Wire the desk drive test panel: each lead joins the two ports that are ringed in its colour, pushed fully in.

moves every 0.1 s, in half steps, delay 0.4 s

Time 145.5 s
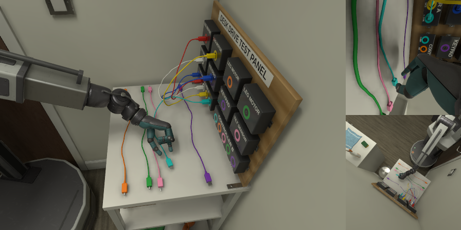C546 R501652351528564429592503538010t515527622i515568623m506536586r492531578l481532570e441605369

R511510475
R514518472500498500500
R513524476
R508524483500498500500
R503518492
R500510497
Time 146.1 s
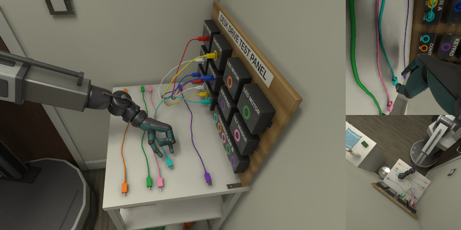C546 R502653348528564429592503539010t515527622i515568623m506536586r492531578l481532570e442606366

R501504499
hold
Rt500502500i500497500
Rt500506500i501494499
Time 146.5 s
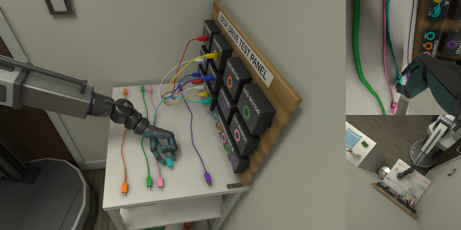C546 R504657345529564429591503540010t515527622i515568623m506536586r492531578l481532570e443610363

hold
Rt500505500
Rt500505500i500497500
Rt500502499i499504501
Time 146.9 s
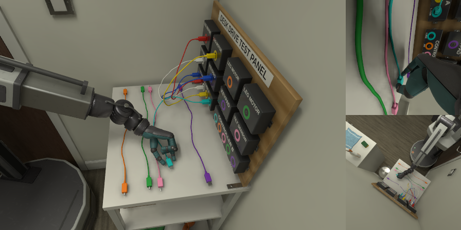C546 R504658345529564429591503540008t515528622i515567623m506536586r492531578l481532570e443610363

Rt501507497i501498499m500500498r500500498l501500499
Rt501511495i501491498m500498496r500499496l502499496
Rt501513495i502488497m500498496
Rt501511496m500498496r500499496l502499496
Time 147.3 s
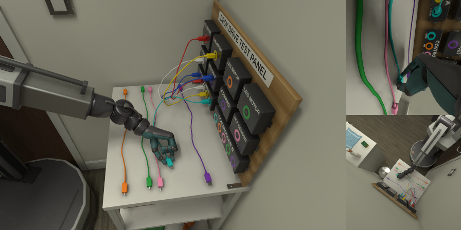C546 R504658345529564429591503540001t515533622i516563622m506536586r492531578l481532570e443610363

Rm500498496r500499496l502500496
Rm500499496r500499496l501500496
Rm500499496r500499496l501499496
R500498497m500499496r500499496l501499496
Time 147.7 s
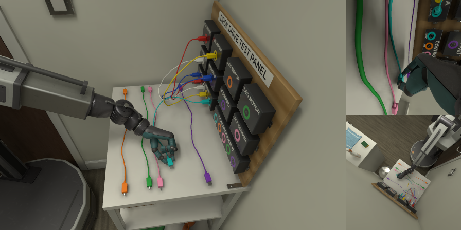C546 R504658345529564429591503540000t515536621i516564622m506535583r492530575l483531567e443610363

R500488497m500499496r500499496
R503476500501498501500m500499496r500499496
R510468507500490506500m500499496r500500496l500501499
R518466516500480508500
R527462524501472510500m500500497r499500497l500501499
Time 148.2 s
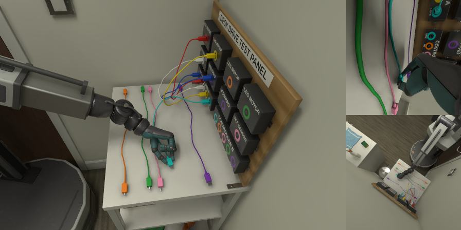C546 R504658345529564429591503540000t515536621i516563622m507533577r492529570l484530561e443610363

R533462530501466510500
R535464532500464508500m500501498r500500497l500501499
R537468534500462508500
R540472537499462507500
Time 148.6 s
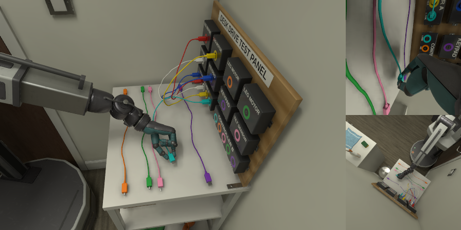C546 R505653346531565431589505545000t515536621i516563622m507532573r492528567l484530558e445604363

R538478538499462504500
R535484535500462503500
R535488532501462504500
R533490530503462503500
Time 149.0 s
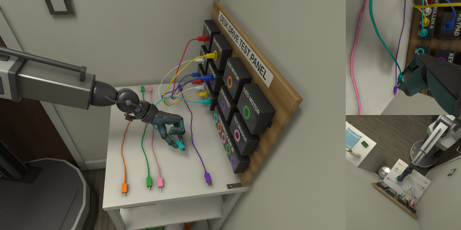C546 R513645355544568441573511567000t515536621i516563622m507533571r492528564l483531556e450595360

R531492528503462500500
R528494525506462497500
R527496521506462497500
R525498517507462496500
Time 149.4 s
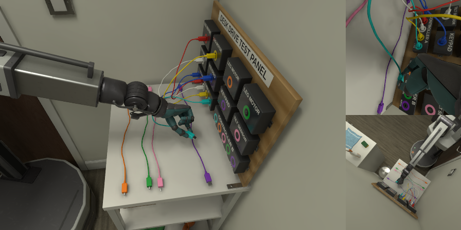C546 R522641363556569454552514584000t515536621i516563622m507533570r492528564l483531556e458591358

R524500516510462496500
R523500514510462496500
R523500514508462494500
R521502513508464494500
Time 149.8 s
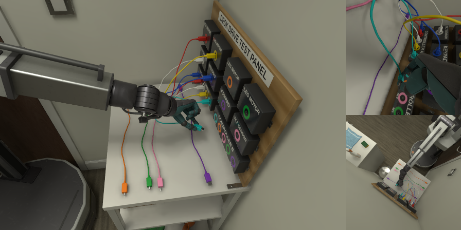C546 R528639369567570473528511595000t515536621i516563622m507533570r492528564l483531556e466591354

R520502511510464496500
R518502510510468496500
R516502507508474494500
R508502503506484497500
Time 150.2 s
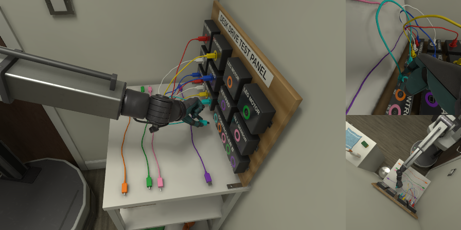C546 R533639374573568496501504600000t515536621i516563622m507533570r492528564l483531556e475593347

hold
Rt502511496m500500499
R500498500
hold
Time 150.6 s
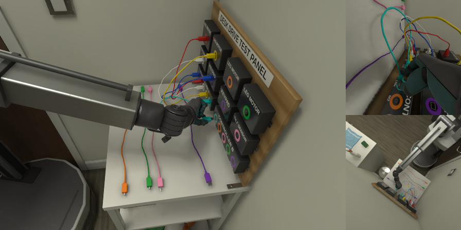C546 R537639377574564518478498598000t515536621i516563622m507533570r492528564l483531556e484596342

hold
hold
R511500500499504501500
R520500503496506501500
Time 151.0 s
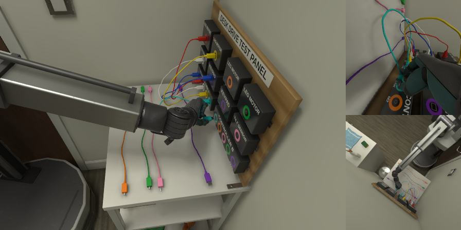C546 R537639378574564520476497597000t516536621i516563622m507533570r492528564l483531556e485597341

R517500503
hold
hold
hold
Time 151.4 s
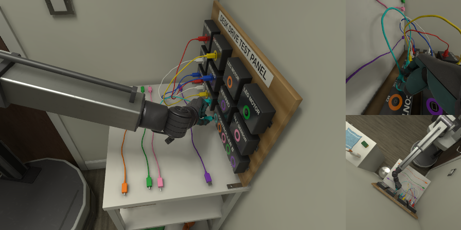C546 R539639378574565518477498597000t516536621i516563622m507533570r492528564l483531556e486597342

R501500499
R501500499499500501500t502514495i502485496m500500501r499501499l501500501
R504500499497498500500t503524489i504474491l501500502
R508498497496498501500t504529485i505469488
R511500497t504529485i506468487l500500501
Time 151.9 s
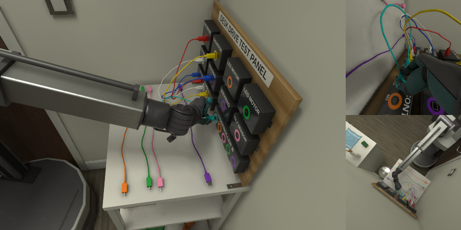C546 R540639378574565517478499598000t516536621i516563622m507533570r492528564l483531556e487596343

R511502497i505468486m500500499
R514502497
R516502496t503528485
R518502496499500499500
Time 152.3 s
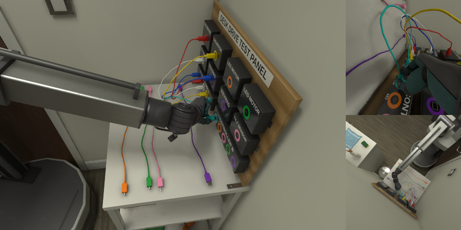C546 R540639378573566516477501597000t517537621i517563622m507533571r492529565l483531557e488595343

R520504494
hold
hold
hold
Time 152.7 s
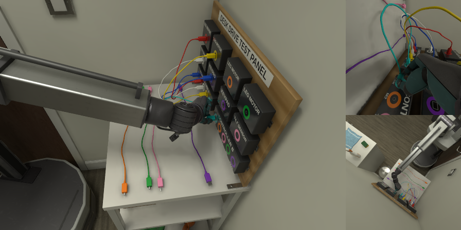C546 R541639378573566517477501597000t517538621i516563622m507533570r492529564l482531557e490595343

Rt502527486l501500500
R508502497t501514494i503483495r500500499
R503500500t500499500i500499500r500500501l500500501
R500500500i500501500r500500501l500500501
R499500499r499500500
R496498499t500500499i500500499r500500499
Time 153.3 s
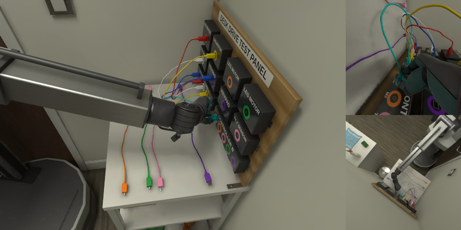C546 R542639378573566517476502597000t517538620i516564622m507533570r492529564l483531557e491595343

R494496497t500499500i500500499
R487490496
R476482493
R467478487501504501500i500501500
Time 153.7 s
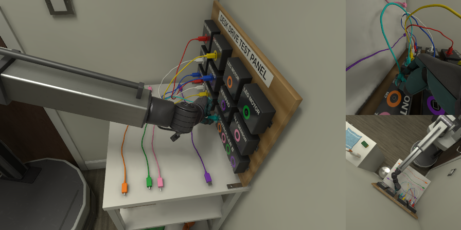C546 R542639378573566516477502597000t518536621i516566623m507533570r492529565l482531557e490595343

R470478479503514503500t500498500i500502501m500500503r500500502l500500502
R472482472503524503500t499494501r500501505l501499505
R467484468501530504500t498493501i499502500m500502510r500501506l500500505
R462490468503532506500i499500500m500501507l500501509
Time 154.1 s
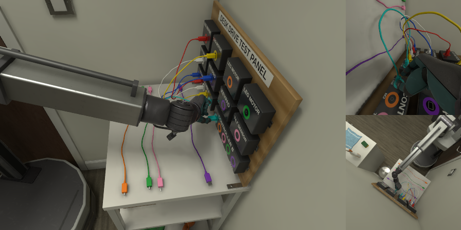C546 R538637378574566516477502597000t517535621i516566622m507533570r492529565l482531557e487593343

R462496470501532507500m499503511r499501503l500501505
R465504473500532508500t499498500i500499500r499501503l500501505
R469510477500532508500m500502507r499501503
R473518482501532510500m500501503r500501503
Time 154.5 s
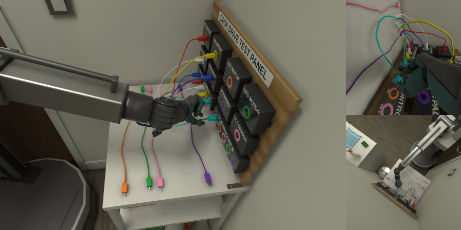C546 R531633371573568504495500600006t516530621i515569623m507533576r492530570l482531562e476589342

R476524487500532511500m500501502r500501503l500501502
R480526492500528511500r500500502l500501502
R486526497500524508500
R492520497500518506500r500500501
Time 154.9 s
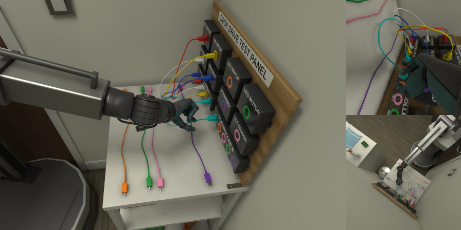C546 R524634366568572488518499598009t515527622i515568623m506536585r491531575l482532567e465588343

Rl501500501
hold
hold
Rl500500501 B502496500
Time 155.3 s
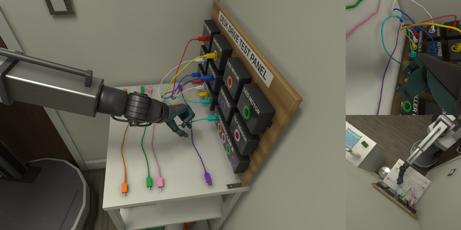C546 R520640364559577476537501593010t515527622i515568623m506536586r491531577l481533569e459590348

B506485500
B512470500
B516458501
B519452501
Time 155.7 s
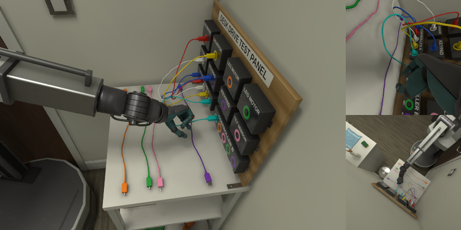C546 R520641364558577474539501592010t515527622i515568623m506536587r491532578l482533570e459591349

B519453501
B516460500
B510473500
R499500504
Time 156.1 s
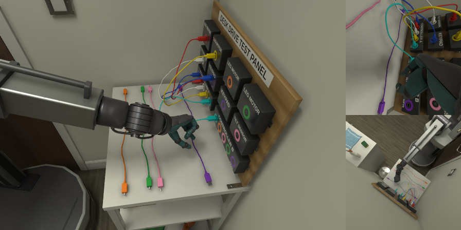C546 R523641350558577474539501592010t515527622i515568623m506536587r491532578l482532570e461591337

hold
hold
hold
hold
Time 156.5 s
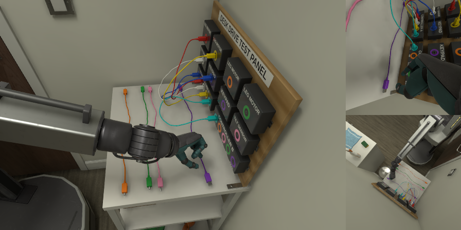C546 R527641335558577475538501592010t515527622i515568623m506536587r491532578l482532570e466591320

R503502500499510501500
R504502504496522504500
R506502506494530503500
R507502504494534503500
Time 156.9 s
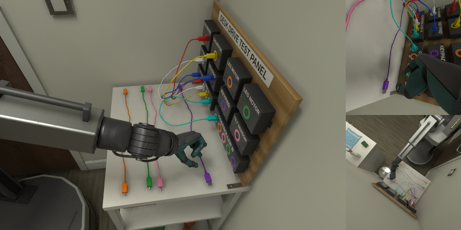C546 R527641335558577474538501592010t515527622i515568623m506536587r491532578l482532570e466591320

R508504506494536503500
R511504506496536501500
R513506507496536499500
R513508507496536499500
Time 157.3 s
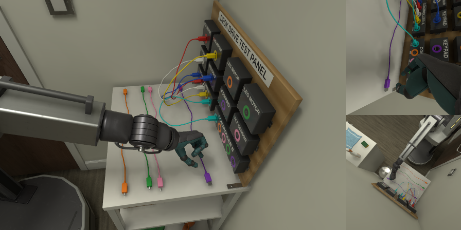C546 R527641336552577463553505585010t515527622i515568623m506536587r491532578l482532570e466590325

R514512506494536497500
R514514506493536496500
R516518507492536494500
R516520507492536492500
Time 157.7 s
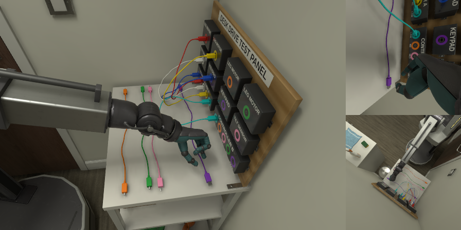C546 R529642337541577450570508571010t515527622i515568623m506536587r491532578l482532570e468591336

R517524506490536490500
R518526501490534490500
R518526501492528489500
R514524497492524489500
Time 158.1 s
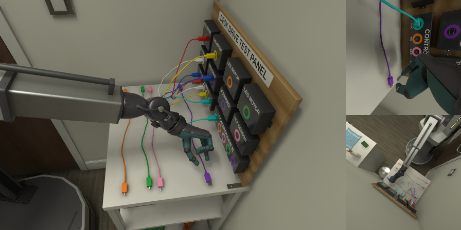C546 R532646338527572436588509547010t515527622i515568623m506536587r491532578l482532570e472595347

R508514497494514494500
hold
hold
hold
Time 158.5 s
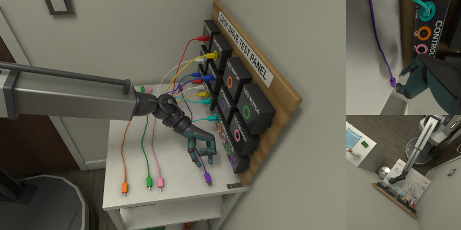C546 R535651338516566427597504525010t515527622i515568623m506536587r491532578l482532570e478603358

R504506484
R507512470
R507520467
R504524473
R503524480
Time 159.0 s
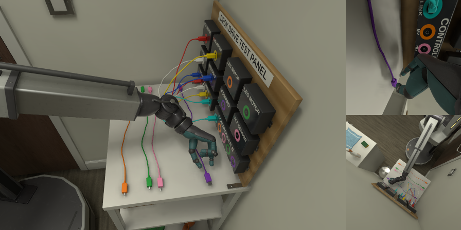C546 R535652338514564425598503521010t515527622i515568623m506536587r491532578l482532570e479606360

R503518489
R501510496
hold
R500500500
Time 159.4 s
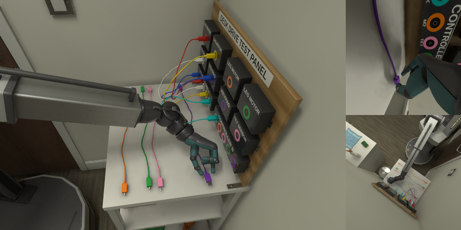C546 R536656333514564425598503521010t515527622i515568623m506536587r491532578l482532570e481610355

Rt500501500i500501500
Rt500504500i500498500
Rt500508500i501494499
Rt500509501i501491499
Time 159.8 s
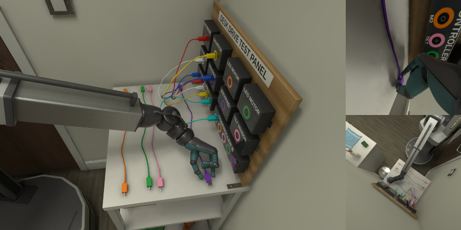C546 R537659331514564425598503521010t515527622i515568623m506536587r491532578l482532570e481612354

Rt500501500i500499500
Rt500504498i500496500m500499498r500499497l501500499
Rt501510495i501490498m500498496r500499496l501499496
Rt502512495i502488497m500498496r500499496l502499496
Rt501515495i502485496m500498496r500499496l502499496
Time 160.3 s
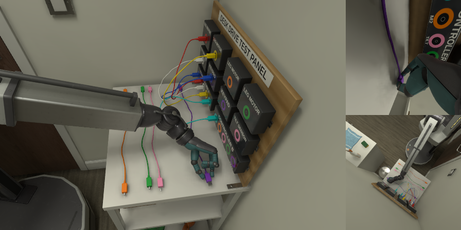C546 R537659332514564425598503521003t515532622i516564622m506536587r491532578l482532570e481612354

Rm500498496r500499496l502500496
Rm501499496r500499496l501499496
Rm501499496r500499496l501499496
Rm500499496r500499496l500499496
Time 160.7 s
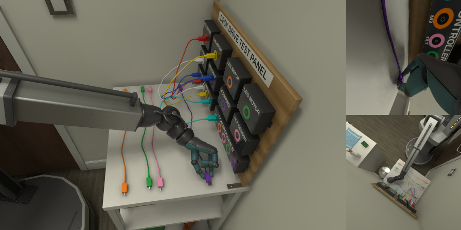C546 R537659331514564425598503521000t515535621i516562622m506535583r491531575l482532567e481612354

R500498497t502513495m500499496r500499496
R500488497m500499496r500499496l500500498
R500476497499498501500m500499496r500499496l500501498
R493468501501488504500
R486468503506478508500m500500497r500500496
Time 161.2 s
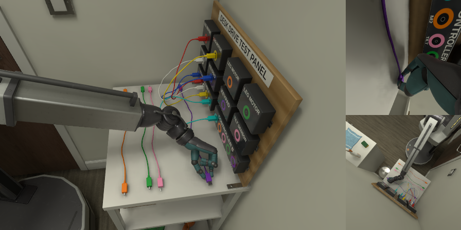C546 R537659332514564425598503521000t515535621i516562622m507533578r492529571l484530561e481612354

R480470503507472510500
R482470501508468511500
R487472499507466510500m500501498r500501498
R492476497506464508500
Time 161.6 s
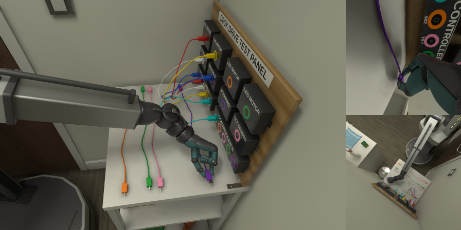C546 R536654332516565425597504525000t515535621i516562622m507532573r492528566l483531557e480608354

R497482497504462507500
R501484496504462507500
R504486496503464506500
R507490496501462504500
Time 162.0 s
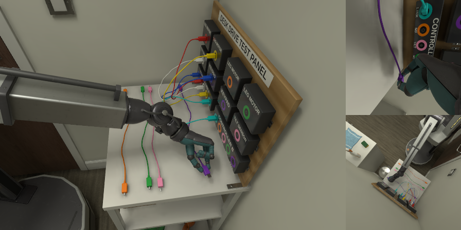C546 R533649333525569433590509543000t515535621i516562622m507532571r492528565l483531557e474599346

R507492496500462503500
R507492496500462500500
R507494496501462499500
R508494497503462497500
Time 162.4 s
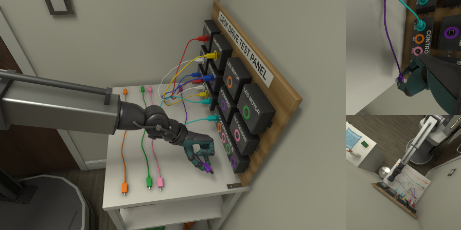C546 R533645333539573443574512566000t515535621i516562622m507533570r492529564l483531557e472594336

R508494494503462497500
R511494494503462494500
R513494493504462493500
R513494493507462493500
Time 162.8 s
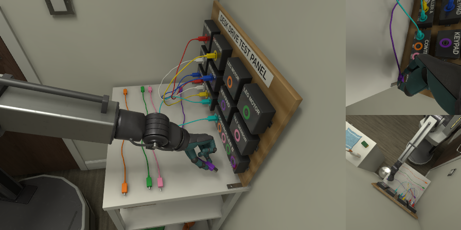C546 R535643333552573455554513583000t515535621i516562622m507533570r492529564l483531557e473592327

R513494490507462493500
R516494490507464493500
R517494491508464492500
R518496490508464492500
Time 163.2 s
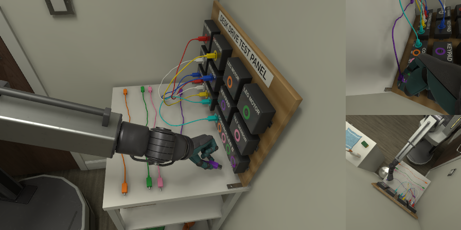C546 R538642333565572475527509596000t515535621i516562622m507533570r492529564l483531557e476593318

R516496490508468492500
R514496491508474494500
R508498494506484497500
hold
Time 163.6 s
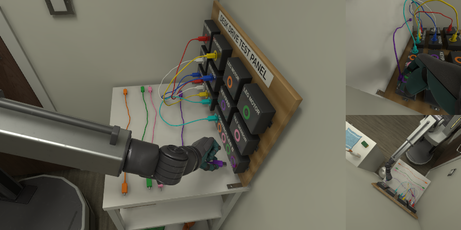C546 R541641332573568497501503600000t515535621i516562622m507533570r492529564l483531557e483595307

hold
hold
hold
hold
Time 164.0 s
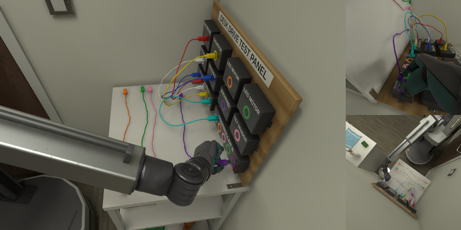C546 R544640332575565515482498598000t515535621i516562622m507533570r492529564l483531557e490597299

R500500500
hold
R500500500
hold
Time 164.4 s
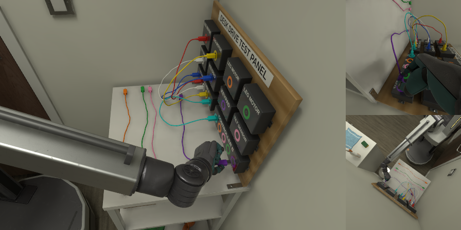C546 R544640332575565515482498598000t515535621i516562622m507533570r492529564l483531557e490597299

hold
R508498500499498504500
R516496499497496506500
R517496500
R511498500
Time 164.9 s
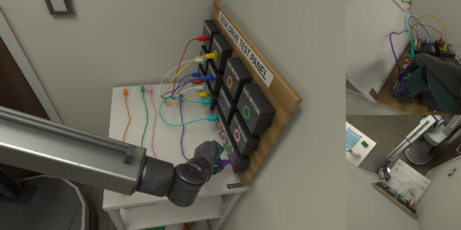C546 R544640332575565515482498598000t515535621i516562622m507533570r492529564l483531557e490597299

R506500500
hold
hold
R507502499499498499500t503522491i505475491m500500501l501500502
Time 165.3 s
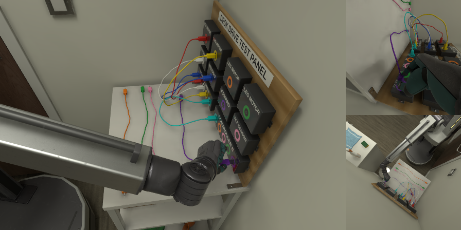C546 R546639332573567516480499598000t515535621i516562622m507533570r492529564l483531557e494596299

R510502499497496497500t505534482i508462482
R511500497t505536480i508461480l501500501
R514502497t504536479i508460479
R514504497i508461480m500500499
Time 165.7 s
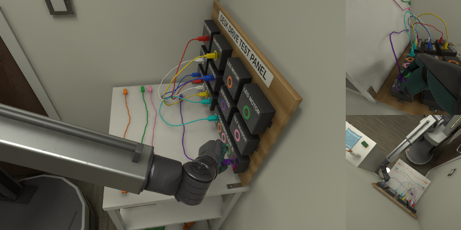C546 R546639332573567516480499598000t516535621i516562622m507533570r492529564l483531557e494596300

R514502497
R517502497t504535480
R518504499t503534481
R520506497t502533482i507462481
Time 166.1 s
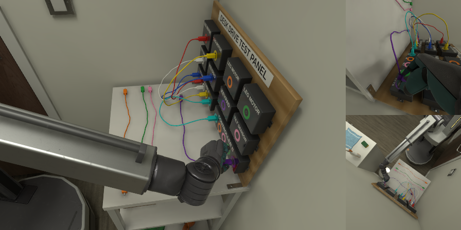C546 R548639332573566516478500598000t517536621i516561622m507533571r492529565l483531557e496596299

R521506496t503534481i507463483
R518504496
Rt503533482i506463483
Rt503531482i507464483
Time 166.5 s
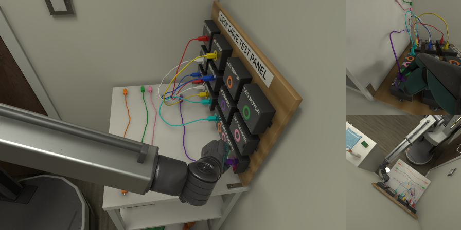C546 R548639332573566517478500598000t517537621i516562622m507533570r492529565l483531557e497596299

Rt502531483i506464484
R514504497t502524489i504472490l501500500
R508504500t500508497i501490498r500500499l501500500
R503502503t500499500i500499500r500500501l500500501
